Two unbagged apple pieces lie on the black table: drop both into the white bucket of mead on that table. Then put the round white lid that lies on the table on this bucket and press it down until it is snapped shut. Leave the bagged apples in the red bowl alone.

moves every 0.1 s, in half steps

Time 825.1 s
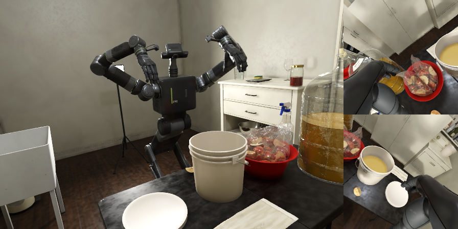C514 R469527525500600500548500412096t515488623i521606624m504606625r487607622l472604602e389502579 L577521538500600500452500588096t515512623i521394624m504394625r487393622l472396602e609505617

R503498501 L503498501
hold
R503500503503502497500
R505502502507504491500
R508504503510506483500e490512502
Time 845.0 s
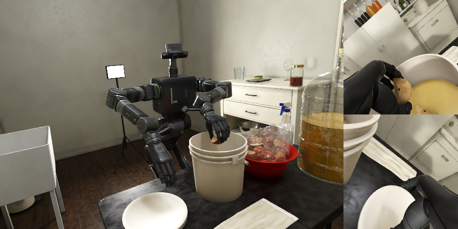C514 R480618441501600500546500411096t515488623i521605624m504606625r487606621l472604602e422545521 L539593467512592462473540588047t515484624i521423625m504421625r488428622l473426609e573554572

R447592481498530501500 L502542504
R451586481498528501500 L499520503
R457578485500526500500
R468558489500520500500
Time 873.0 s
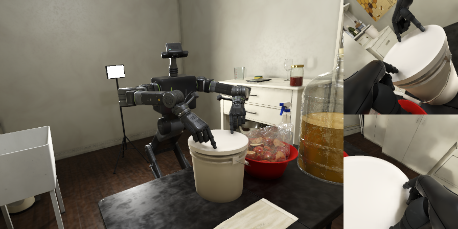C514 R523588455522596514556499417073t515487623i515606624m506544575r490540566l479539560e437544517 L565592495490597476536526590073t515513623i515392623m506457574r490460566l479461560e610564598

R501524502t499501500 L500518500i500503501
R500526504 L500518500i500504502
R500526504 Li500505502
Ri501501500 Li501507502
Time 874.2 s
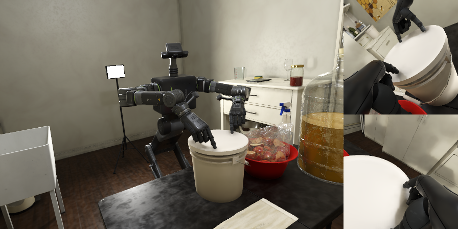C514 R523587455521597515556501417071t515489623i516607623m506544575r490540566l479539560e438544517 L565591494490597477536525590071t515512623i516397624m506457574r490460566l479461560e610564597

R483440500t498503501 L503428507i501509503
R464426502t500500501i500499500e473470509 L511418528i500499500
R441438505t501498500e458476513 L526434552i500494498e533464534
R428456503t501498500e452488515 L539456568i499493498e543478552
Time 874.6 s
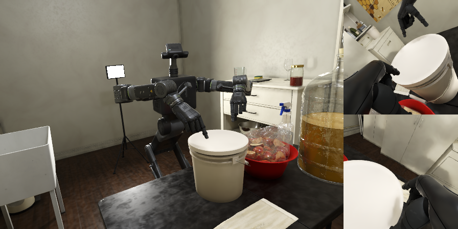C514 R514575455522597514556499417069t515489623i516602625m506544575r490540566l479539560e432539519 L569577501491597477536524590070t515512623i516398625m506457574r490460566l479461560e614557600

R429460501 L545464572
R439470499 L545470572
R459478500 L541474570
R475486502 L536478561
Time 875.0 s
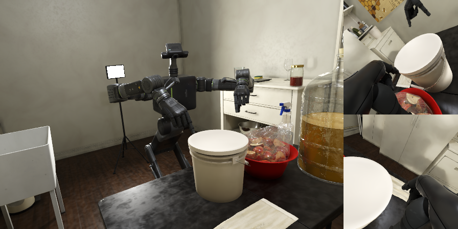C514 R503570454522597514556499417070t515488623i516601625m506544575r490540566l479539560e423538521 L577571515491597477536524590072t515513623i515395624m506457574r490460566l479461560e622555613

R490492502 L527482545500500500500
L517488530
hold
hold
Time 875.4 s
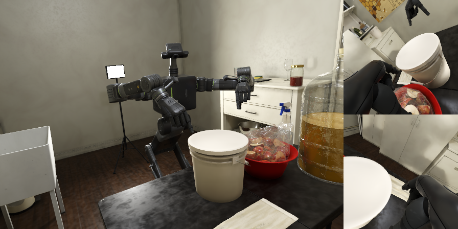C514 R502569454522597514556499417070t515488623i516601625m506544575r490540566l479539560e423538522 L580569520491597477536524590072t515513623i515395624m506457574r490460566l479461560e625555619

hold
hold
hold
hold
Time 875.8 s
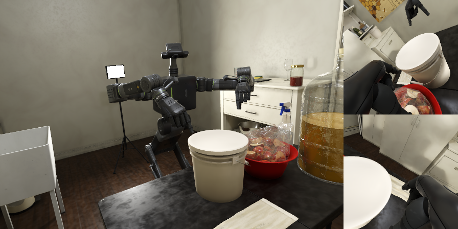C514 R502570454522597514556499417070t515488623i516601625m506544575r490540566l479539560e423538521 L580569520491597478536524590072t515513623i515395624m506457574r490460566l479461560e625555619

R499498503
hold
hold
hold
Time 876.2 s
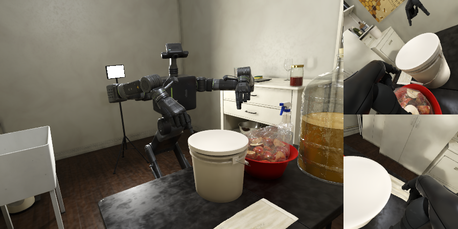C514 R502570454522597514556499417070t515488623i516601625m506544575r490540566l479539560e423538522 L580569520491597478536524590072t515513623i515395624m506457574r490460566l479461560e625555619

done
